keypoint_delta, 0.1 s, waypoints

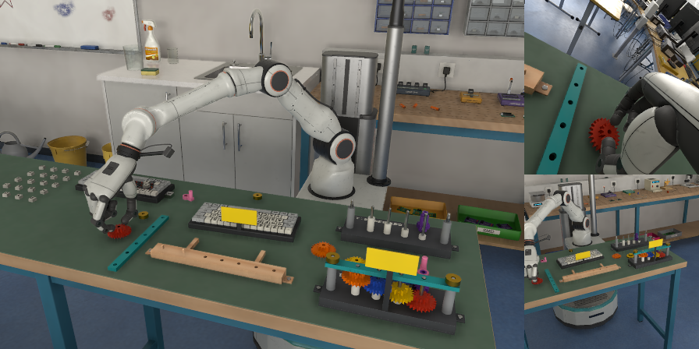R -392 644 1068, -3 100 -3, -54 -4 -84, 12, tips 25 42 155, 25 88 157, 9 62 101, -14 57 90, -30 56 81. Base. Camera 1513, 0 41 91, 100 0 0

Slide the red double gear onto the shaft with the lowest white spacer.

R514462499494499490507500510t500507497i501492497m500500494r500500495l501501497 B500500500
